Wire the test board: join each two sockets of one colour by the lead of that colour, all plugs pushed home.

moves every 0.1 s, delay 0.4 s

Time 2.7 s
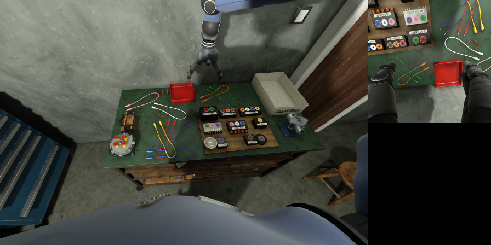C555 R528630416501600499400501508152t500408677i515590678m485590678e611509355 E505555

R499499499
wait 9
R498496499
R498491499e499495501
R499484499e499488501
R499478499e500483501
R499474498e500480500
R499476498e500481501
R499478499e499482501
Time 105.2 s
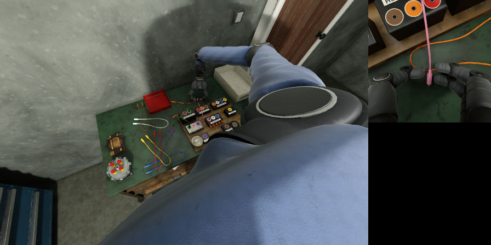C558 R527729443497593463400500507021t500477658i515521660m485521660e587598396 E461558

Rt500503500i500495500m500495500
Rt500501500i500495500m500499500
Rt500499500i500495500
Rt500502498i500499499m500497498
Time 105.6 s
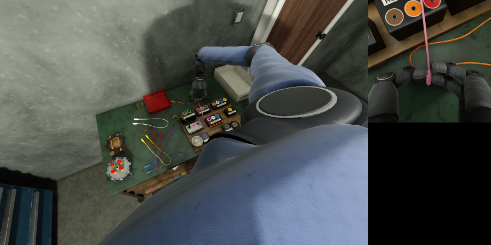C558 R527729443497593463400500507008t500483658i515514660m485514660e587598396 E461558

Rt500507496i500496497m500493496
Rt500512494i500494496m500490495
Rt500512494i500493496m500489495
Ri500493496
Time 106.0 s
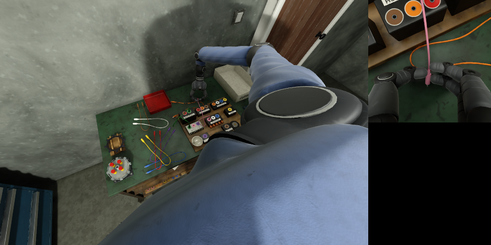C558 R527729443497593463400500506004t500484659i515508660m485512661e587598396 E461558

Rt500511494
Rm500489495
Ri500493497
R500497498m500488495
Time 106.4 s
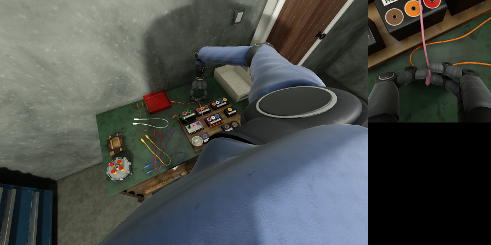C558 R527729443497593463400500507000t500487658i515507658m485511660e587598396 E461558

R500495498e496497502
R500492498e496493504
R500489498t500512493i500493496m500488494e498492503
R501483498e500488504
R500474498e503479505
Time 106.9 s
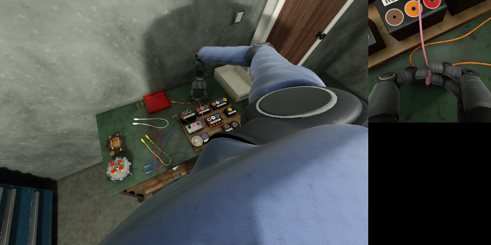C558 R527729443497593463400500507000t500487658i515506659m485511660e587598396 E461558

R499463497502505498500e512468504
R499452494506512495500e525468499
R498445489509517494500e537474490
R498444485511521494500e539480486
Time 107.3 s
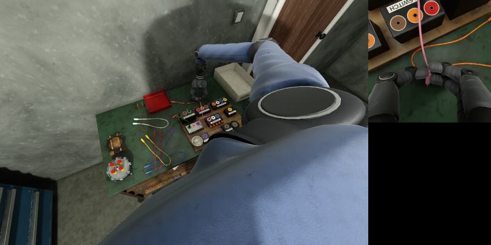C558 R527725443497593463400500507000t500487659i515506659m485511660e589593397 E461558

R497448481512524497500e542479482
R496454478512526503500e550474475
R495462475511525509500
R495469470510525514500
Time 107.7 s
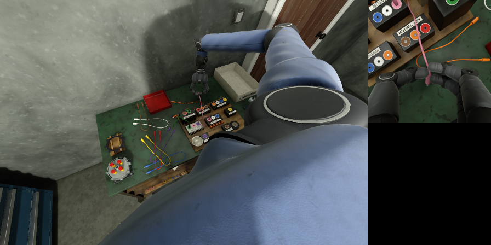C558 R527705441498596472403505523000t500487659i515506659m485511660e602579396 E461558

R495477466508524518500
R494482462505524521500
R493489460501523524500
R494494461498522525500
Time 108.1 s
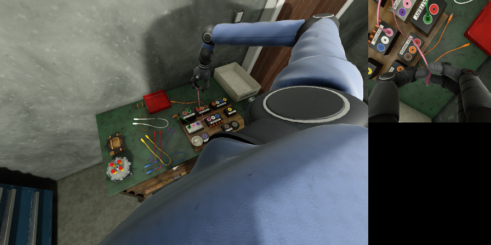C558 R526687434492599491416498554000t500487659i515506659m485511660e624567385 E461558

R495497463496519526500
R494500465496517526500
R495502465494516526500
R496504464493514527500
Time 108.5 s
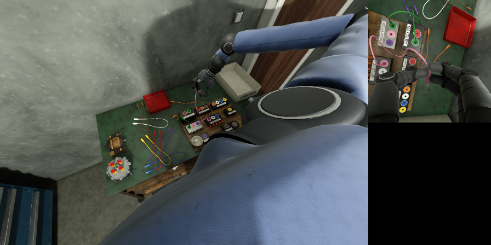C558 R521677418463592510449470581000t500487659i515505659m485511660e645554368 E461558

R496506463493513527500
R495511462492512527500
R495516462491510527500
R496527470491508525500
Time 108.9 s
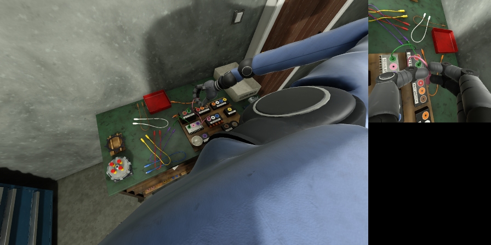C558 R518677402436575518486465593000t500487659i515505659m485511660e654544356 E461558

R498537480492507522500
R499543485494505519500
R500545490496503512500
R501541494498501506500e476545514
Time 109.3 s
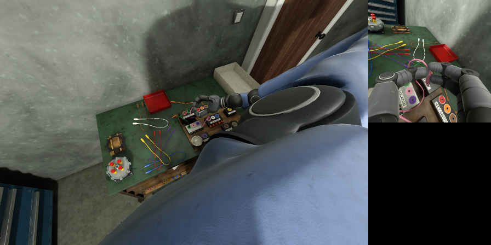C558 R514680386416548524515480597000t500487659i515505659m485511660e652550359 E461558

R501531496
R499520498
R500510498
hold
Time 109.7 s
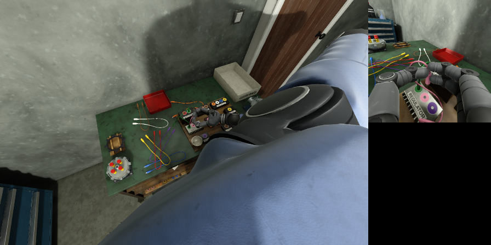C558 R513695380408529526526496596000t500487659i515505659m485511660e641574369 E461558

hold
hold
hold
hold
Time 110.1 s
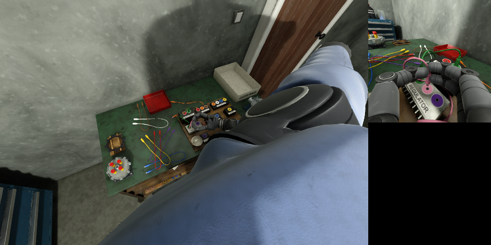C558 R513707379407526526527498596000t500487659i515505659m485511660e636584371 E461558

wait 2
R500502499501500500500
R500506499
R499507499
R499505499
R498503499
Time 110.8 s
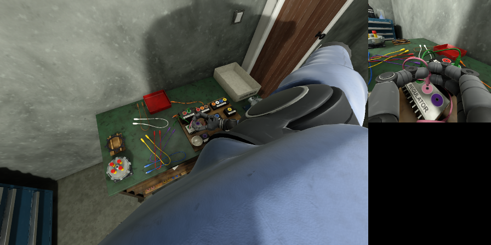C558 R513707379407526527527497596000t500487659i515505659m485511660e636584371 E461558

R498501499
R499501499
R499501499
R501501498
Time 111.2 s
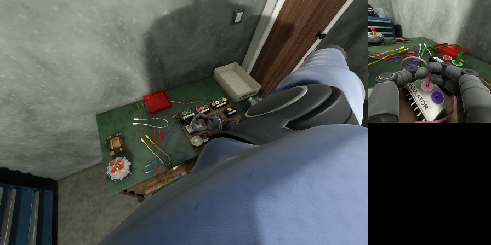C558 R513710380407526527527497596000t500487659i515505659m485511660e634587372 E461558

R503501498
R505501498
R506501497
hold
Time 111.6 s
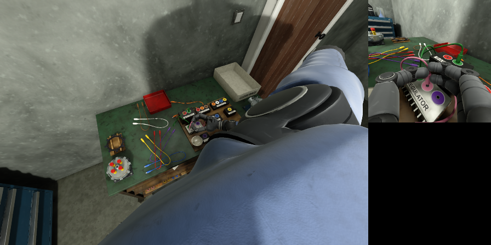C558 R513711380407526527527496596000t500487659i515505659m485511660e634587372 E461558

hold
hold
R504500498503500507500t500518488i500489494m500483490
R506500497505500514500t500520486i500487492m500481489
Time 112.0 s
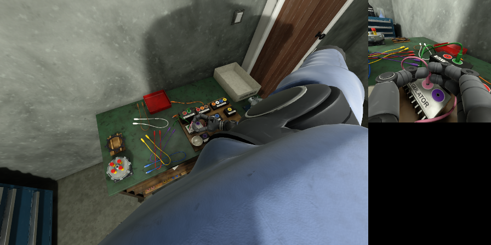C558 R514711379407526527527497596000t500487659i515505658m485511661e634587372 E461558

R505502497503500511500t500521485
R502503498m500480488
R501505498i500487492
R501507498
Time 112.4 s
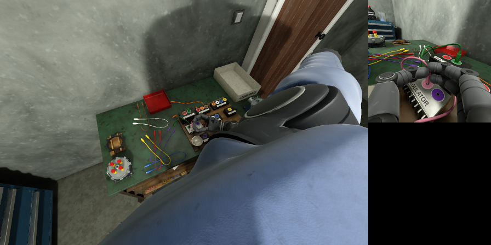C558 R515711379406518527527496596000t500487659i515504658m485510661e633590372 E461558

R502509498
R502509498t500521485
hold
hold
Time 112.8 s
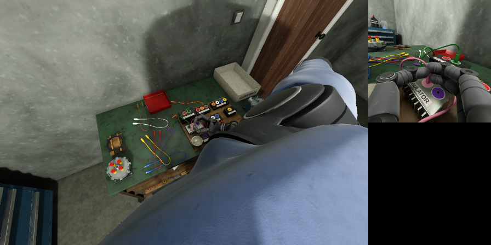C558 R515712379405511527527496596000t500487659i515504658m485511661e630598371 E461558

hold
R502503498
R501500499m500480488
R501499499t500514489i500494495m500487491
Rt500501496i500506499m500499496
